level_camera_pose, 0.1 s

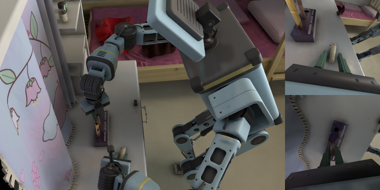R -181 953 754, 0 100 4, 83 -2 56, 14. L -73 1037 611, 15 59 79, 98 -1 -18, 34. Base. Camera 1805, 1 73 68, 100 -2 0
R455738439500600504583498556014 L482759403515559579598499482034 B500500500

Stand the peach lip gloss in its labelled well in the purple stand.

R455739438500600504583498556034 L482759403515559579598499481029
